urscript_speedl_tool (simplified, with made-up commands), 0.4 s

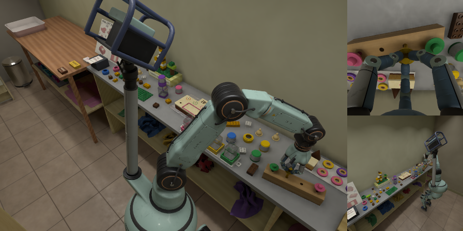R 472 888 607, 0 100 0, -25 0 97, 14, tips 0 -12 146, 13 8 146, -15 9 146. Base. Camera 1001, -3 67 74, 100 5 0

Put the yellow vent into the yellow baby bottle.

speedl(in_tool([0.026, 0.032, -0.172, 0.00, 0.00, 0.00]), a=5)
rq_move(254)
set_thumb([0.000, 0.003, -0.003])
set_index([-0.004, -0.001, -0.001])
set_middle([0.005, -0.004, -0.003])
set_base([0.000, 0.000, 0.000])
